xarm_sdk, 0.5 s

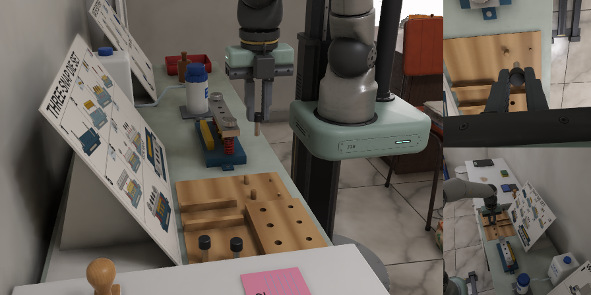R 347 -317 115, 1 0 -100, 0 100 0, 17. Camera 1103 -512 421, -89 15 -43, 17 98 -1
arm.set_servo_cartesian([347.1, -317.3, 114.8, 180.0, 0.3, -179.7])
arm.set_gripper_position(128)

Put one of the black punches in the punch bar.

arm.set_servo_cartesian([231.4, -346.3, 124.8, 180.0, 0.1, -179.8])
arm.set_gripper_position(3)
